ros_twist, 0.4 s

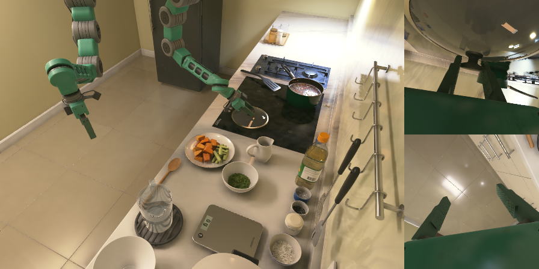R 519 -183 231, 3 10 -99, 87 49 7, 104. L 228 575 42, 14 75 -64, -98 18 0, 41. Base. Camera 1364 188 921, -74 7 -67, 9 100 1

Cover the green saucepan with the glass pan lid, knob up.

right_twist: {linear: {x: 0.000, y: 0.000, z: 0.000}, angular: {x: 0.00, y: 0.00, z: 0.00}}
right_gripper: {position: 0.104}
left_twist: {linear: {x: -0.009, y: 0.025, z: 0.072}, angular: {x: -0.01, y: 0.00, z: 0.04}}
left_gripper: {position: 0.031}
cmd_vel: {linear: {x: 0.000, y: 0.000}, angular: {z: 0.000}}
